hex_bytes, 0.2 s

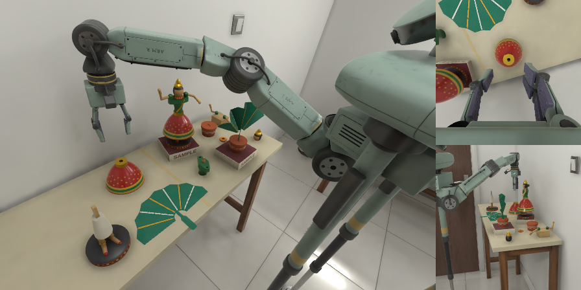R -265 365 509, 0 100 0, -86 0 -51, 60. Base. Camera 1377, 6 60 80, 99 -11 0

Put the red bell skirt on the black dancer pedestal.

7FF80189280080080080A800800800
